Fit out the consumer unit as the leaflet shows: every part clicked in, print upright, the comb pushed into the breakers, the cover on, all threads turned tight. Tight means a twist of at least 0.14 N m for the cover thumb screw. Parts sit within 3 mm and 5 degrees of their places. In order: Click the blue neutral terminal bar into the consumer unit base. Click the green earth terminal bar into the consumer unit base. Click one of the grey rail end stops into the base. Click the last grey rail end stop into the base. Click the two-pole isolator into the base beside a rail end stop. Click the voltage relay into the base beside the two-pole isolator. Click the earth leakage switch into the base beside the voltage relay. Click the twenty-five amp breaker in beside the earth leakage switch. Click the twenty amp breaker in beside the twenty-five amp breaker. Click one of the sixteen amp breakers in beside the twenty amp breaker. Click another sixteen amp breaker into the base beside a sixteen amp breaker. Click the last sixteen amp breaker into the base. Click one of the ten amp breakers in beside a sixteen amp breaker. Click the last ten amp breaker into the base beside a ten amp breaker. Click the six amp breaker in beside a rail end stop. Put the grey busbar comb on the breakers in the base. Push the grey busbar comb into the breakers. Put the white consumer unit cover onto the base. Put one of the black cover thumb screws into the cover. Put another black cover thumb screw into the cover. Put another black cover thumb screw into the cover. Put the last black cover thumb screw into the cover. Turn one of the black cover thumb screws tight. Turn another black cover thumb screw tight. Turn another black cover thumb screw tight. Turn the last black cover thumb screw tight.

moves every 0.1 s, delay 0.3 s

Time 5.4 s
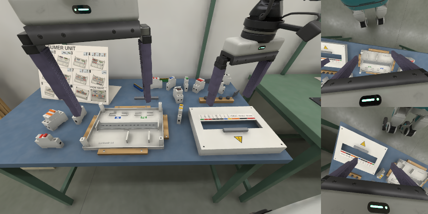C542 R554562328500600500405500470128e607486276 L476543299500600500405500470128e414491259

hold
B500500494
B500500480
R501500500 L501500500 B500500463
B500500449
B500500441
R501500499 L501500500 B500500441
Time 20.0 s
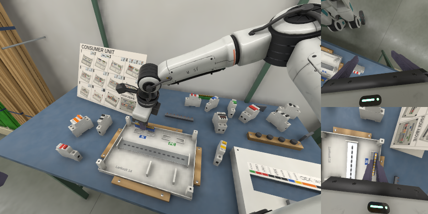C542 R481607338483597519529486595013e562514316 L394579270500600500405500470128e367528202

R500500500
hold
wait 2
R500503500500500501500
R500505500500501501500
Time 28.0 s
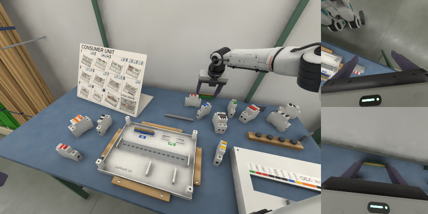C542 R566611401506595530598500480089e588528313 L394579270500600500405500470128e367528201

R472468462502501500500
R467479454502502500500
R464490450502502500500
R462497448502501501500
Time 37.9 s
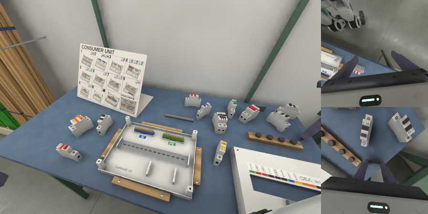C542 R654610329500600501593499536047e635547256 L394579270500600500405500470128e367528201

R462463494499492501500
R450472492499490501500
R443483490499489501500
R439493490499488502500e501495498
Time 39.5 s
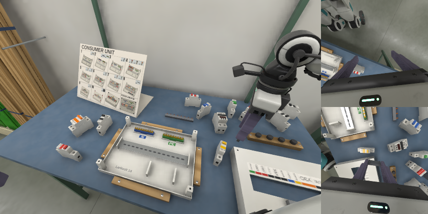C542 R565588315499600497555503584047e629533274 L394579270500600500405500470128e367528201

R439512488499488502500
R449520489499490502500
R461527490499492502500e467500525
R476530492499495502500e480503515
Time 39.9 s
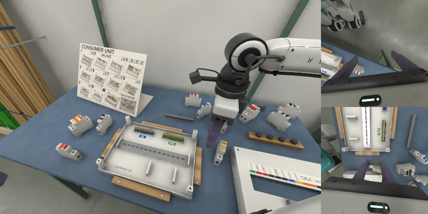C542 R538589310500600495538505593047e614522294 L394579270500600500405500470128e367528202

R489528494499497502500
R497521496
R499513498
R500506499
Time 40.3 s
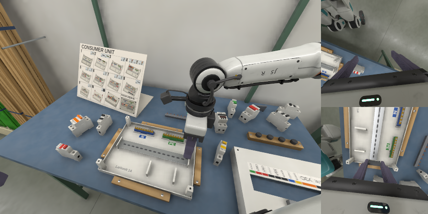C542 R524599306499600494528506596047e599520306 L394579270500600500405500470128e367528202

hold
R500501500
hold
hold
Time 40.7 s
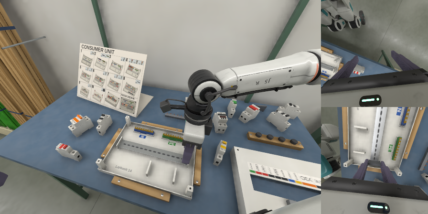C542 R523605305498600493527507596047e598523307 L394579270500600500405500470128e367528202

hold
R501504499501500499500
R502507499
R502505498500500499500
R501502497500500499500
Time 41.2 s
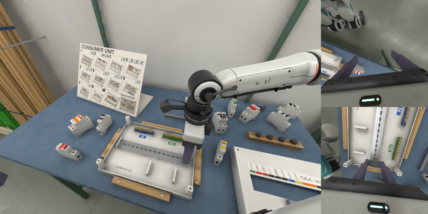C542 R523606305498600493527507596047e598523307 L394579270500600500405500470128e367528202

R500502497504500499500
R500503498507500498500
R500505500
R500508501
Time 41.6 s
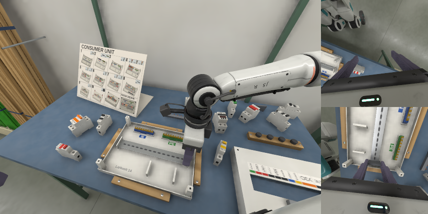C542 R524608304500600494527506596047e597524308 L394579270500600500405500470128e367528201

R501511501
R500512500
hold
hold
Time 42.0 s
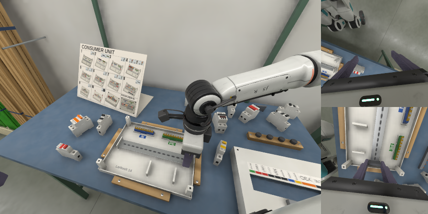C542 R524609304502600500527499596047e595524309 L394579270500600500405500470128e367528202

R500508500
R500504500
R500501500
R500499500
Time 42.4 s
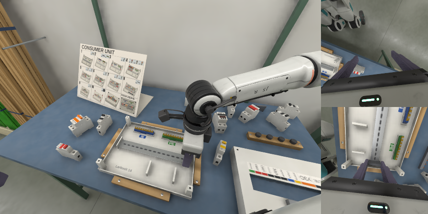C542 R524609304501600500527499596047e596524309 L394579270500600500405500470128e367528202

R500498500
hold
hold
hold
R500500500
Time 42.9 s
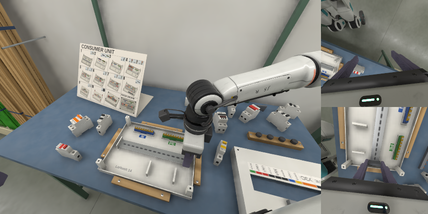C542 R524608304501600500527499596047e596524308 L394579270500600500405500470128e367528201

R500501500500500500511
R500501500
hold
hold
R500499500
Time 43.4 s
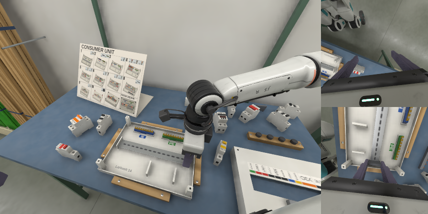C542 R524609304501600500527499596047e596524308 L394579270500600500405500470128e367528202

R501492501
R503482502500501500500
R511471507500504501500e516488487
R522464514501508501506e528488479
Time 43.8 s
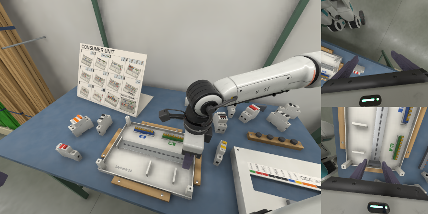C542 R524609304501600500527500596058e596524308 L394579270500600500405500470128e367528202

R534468522501513502500
R543478528501516503500
R548489532502518504500
R550496533502519503500
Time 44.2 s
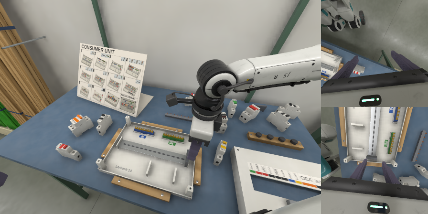C542 R527599306500600501531499595058e604519302 L394579270500600500405500470128e367528201

R551499533502519503500
R551500534503519502500
R551501533504519502500
R550501533504519502500
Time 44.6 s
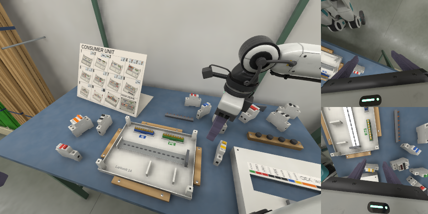C542 R549590321494600504557500582064e621527287 L394579270500600500405500470128e367528201

R550501534504519502500
R551500534504518501500
R551500534504519501500
R550500534505519501500
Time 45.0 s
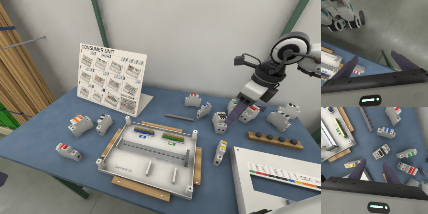C542 R572590336491599511579501562064e629533275 L394579270500600500405500470128e367528201

R550501534505519501500
R551501534505519500500
R550502534505519500500
R548504533505519500500
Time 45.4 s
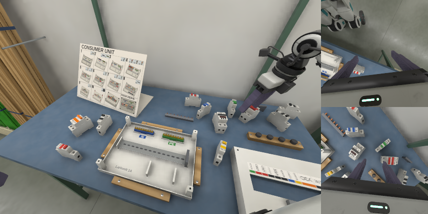C542 R594590350492598519593501537064e631535271 L394579270500600500405500470128e367528201

R544509531505517499500e494494512
R538515526504514498500e493494512
R527519520503510499500
R517521513503506499500
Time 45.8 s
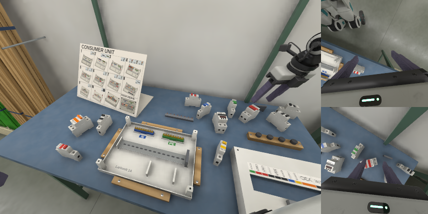C542 R617591365497596526600501508064e630535273 L394579270500600500405500470128e367528201

R508518507502503499500
R502512503
R500506502
hold
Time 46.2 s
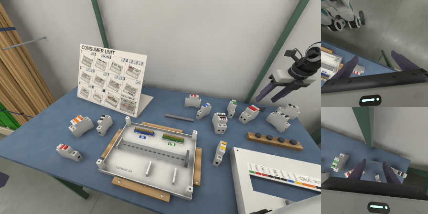C542 R630600373502595530600501492064e628534278 L394580270500600500405500470128e367528201

hold
hold
R500505499500502499500
R500511498
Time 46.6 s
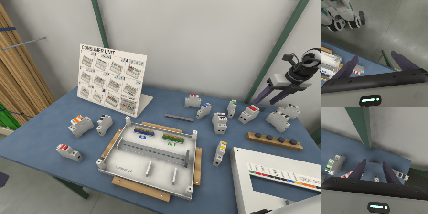C542 R630603374502595531600500491064e627535278 L394580270500600500405500470128e367528201

R500515498500501500500
R500517499
R500514500
R500508500500500500460
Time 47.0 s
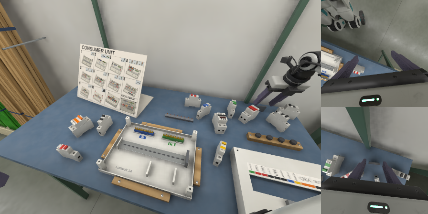C542 R630606374504595531599499489064e627535278 L394580270500600500405500470128e367528201

R500503500500500500460
R500501500500500500460
R500500500500500500460
R500500500500500500490
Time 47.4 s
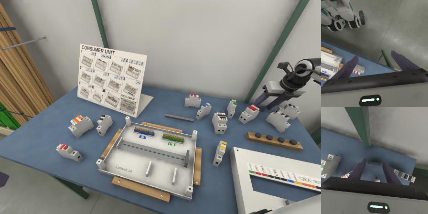C542 R630611374504595531599500489064e627536278 L394580270500600500405500470128e367528201

R500500500500500500490
R500499500500500500490
R500495500
R499488500
R497477499500499500500
R493467498500498500500
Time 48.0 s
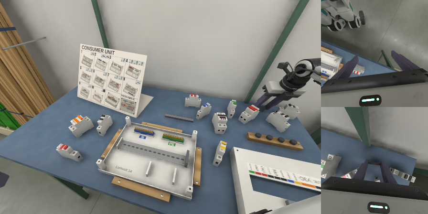C542 R630611374504595531599500489047e627536279 L394580270500600500405500470128e367528201

R483460495500496500500
R473458491499494500500
R461466488499491501500
R450476485499488501500
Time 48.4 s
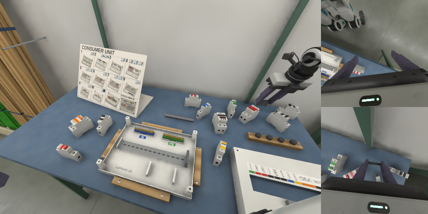C542 R628599373503595531600500491047e628535277 L394580270500600500405500470128e367528201

R445487483499486501500
R443495482499486501500
R442499482499486501500
R442501482499485502500
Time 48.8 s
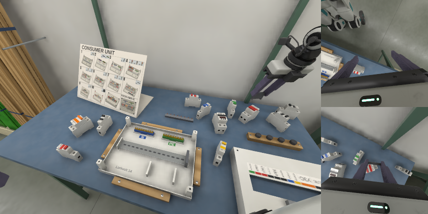C542 R612586368499595531600500504047e629534275 L394580270500600500405500470128e367528201

R442501483499485502500e496493508 Le501500500
R442501483499486502500e493491511
R442500483500486501500e491490514
R442501482499486501500
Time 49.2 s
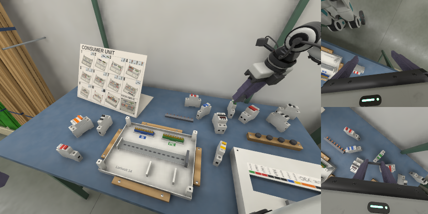C542 R584585359490595529596501528047e629534276 L394580270500600500405500470128e367528201

R443500482499486501500
R443501482499486501500
R443500483499486502500
R443500483499485502500e477486524
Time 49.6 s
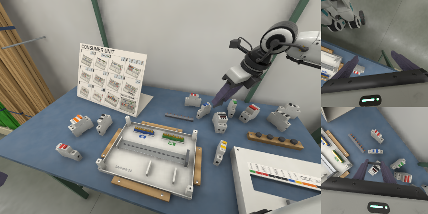C542 R558584352484595526588502548047e624528282 L394579270500600500405500470128e367528202

R443500482500486501500
R443500482500486501500
R443500483499486501500
R443500483499486502500e462489524
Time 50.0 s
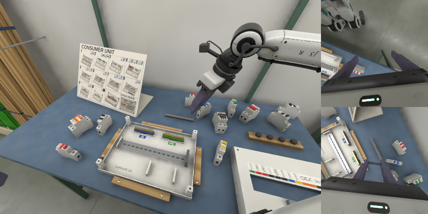C542 R532584344478595520575503566047e615523293 L394579270500600500405500470128e367528202

R443500483499486502500
R444499483500486501500
R444501483500486501500
R443505483499486501500
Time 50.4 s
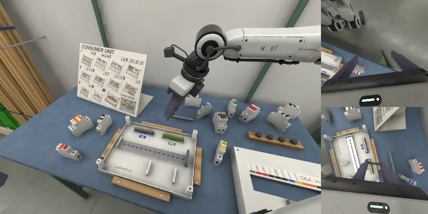C542 R507584336473595514559505581047e599517305 L394579270500600500405500470128e367528201

R445512484499487501500e453501513
R449519485500488501500
R458526488500491501500
R469530492500494502500
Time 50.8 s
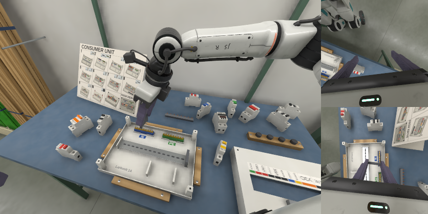C542 R481586328470595506540506592047e578516314 L394579270500600500405500470128e367528202

R480530496500496501500
R489526499
R495519500501500501500
R498511500
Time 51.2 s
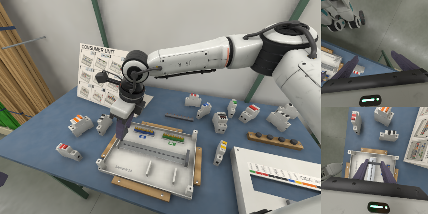C542 R465596323469595502528507596047e560521317 L394579270500600500405500470128e367528202

R499505500
hold
hold
hold
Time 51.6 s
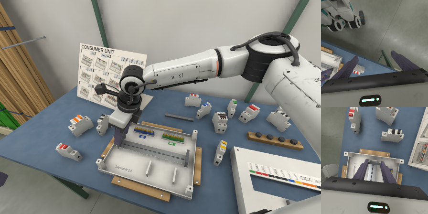C542 R462605323468595502527507596047e556525318 L394579270500600500405500470128e367528201

hold
hold
R501500501
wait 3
R498503499499500499500
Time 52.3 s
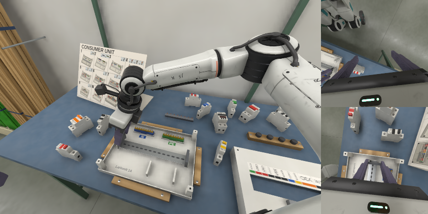C542 R462605323468595502527507596047e556526318 L394579270500600500405500470128e367528201

R497505499
R497504498500500499500
R497503497
R498502498504500499500
R499503499507500498500
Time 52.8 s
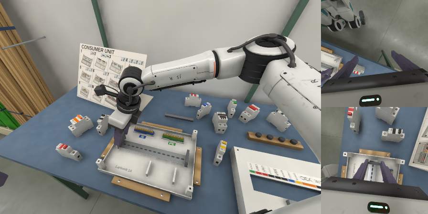C542 R461606323469595501527507596047e555526318 L394579270500600500405500470128e367528201

R500505500
R501508500
R501511501
R501513501500500499500
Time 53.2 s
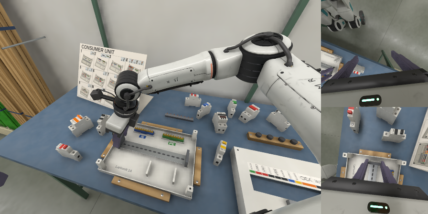C542 R460607322471595505527503596047e553525318 L394579270500600500405500470128e367528201

hold
hold
R500509501
R500505501
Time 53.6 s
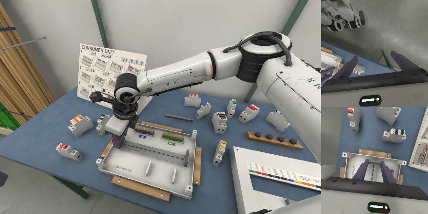C542 R460608322471595508527500596047e552525318 L394579270500600500405500470128e367528202

R500501501
R500499501
R500498501
hold
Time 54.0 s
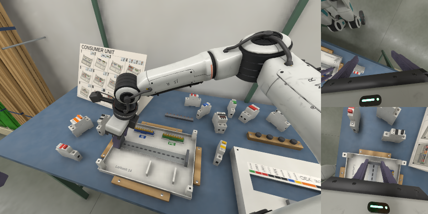C542 R460608322471595508527500596047e552525318 L394579270500600500405500470128e367528202

hold
R500499501
R500500501500500500511
R500501501
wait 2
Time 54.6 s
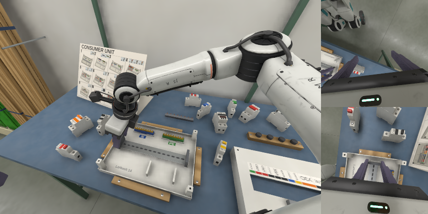C542 R460608322471595508527500596047e552525318 L394579270500600500405500470128e367528202

hold
hold
R501499499
R501491499
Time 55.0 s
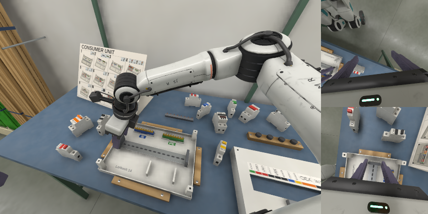C542 R460608322471595508527500596058e552525318 L394579270500600500405500470128e367528202

R504482501
R514472504499502499500e513481497
R526465507499504498503e523478496
R541470510499506497500e536482495
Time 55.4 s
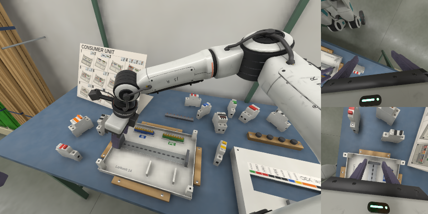C542 R461605322471595508527500596058e553524318 L394579270500600500405500470128e367528201

R553480514499508497500
R559489516499509497500
R561496515498510496500
R562499515498510496500
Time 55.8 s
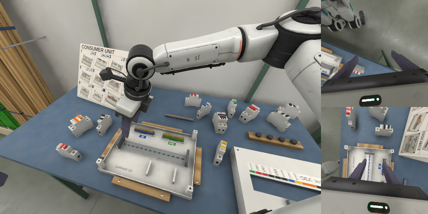C542 R475592326475596509534500594061e564516316 L394579270500600500405500470128e367528202

R562500516498510496500
R562501516498510496500e540504482
R562501516497509496500e538504480
R561501516497509496500
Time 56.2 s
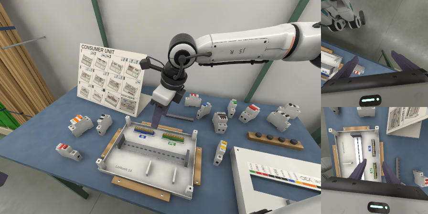C542 R499590332479597511546500589061e586516311 L394579270500600500405500470128e367528201

R561501516498510496500
R562501516498510496500
R562500516498510496500
R561500517498510496500
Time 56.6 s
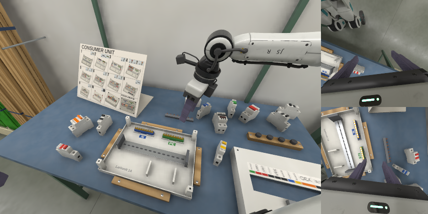C542 R529590340486599509560501580061e604519302 L394579270500600500405500470128e367528201

R561500517497509496500e517505482
R561500516497509497500
R561500516498510497500
R561501516498510497500
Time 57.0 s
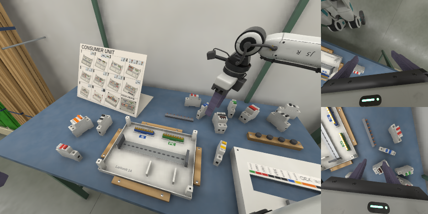C542 R557590347492599507572500570061e616524292 L394579270500600500405500470128e367528201

R560501516497509497500
R555501515497509497500
R548502513498508497500
R538503511499506497500
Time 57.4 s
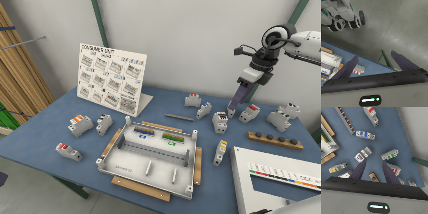C542 R584590354496600504581501559061e622527286 L394579270500600500405500470128e367528201

R529504509499504498500e497496503
R519505506499503499500
R511505504500502499500
hold
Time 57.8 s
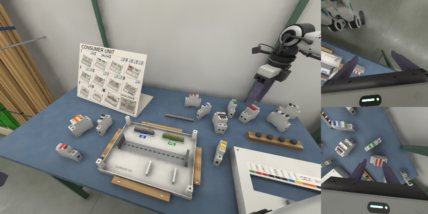C542 R604591359499600500587501549061e622528286 L394579270500600500405500470128e367528201

hold
hold
hold
R500500500
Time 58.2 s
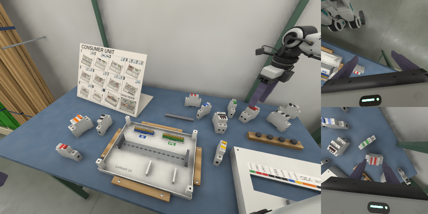C542 R608593360500600500588500548061e621527286 L394579270500600500405500470128e367528201

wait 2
R499507499
R500514498
R501519498
R500521499
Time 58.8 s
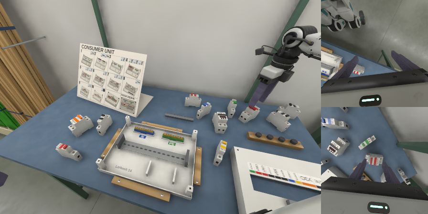C542 R608593360500600500588500547061e622527286 L394579270500600500405500470128e367528202

R500517500
R500511500500500500460
R500505500500500500460
R500502500500500500460
